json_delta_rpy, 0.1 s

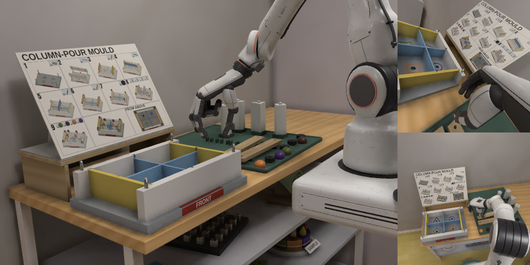R 562 -70 109, 2 4 -100, 81 59 5, 44, tips 21 33 177, 34 98 177, 9 99 178, -14 57 94, -30 55 85. Base. Camera -218 1007 426, 60 -77 -23, -79 -61 -4

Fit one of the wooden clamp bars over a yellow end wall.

{"arm": {"position": {"x": 0.2, "y": -19.5, "z": -4.1}, "rotation": {"roll": -0.6, "pitch": 0.4, "yaw": -4.4}}}
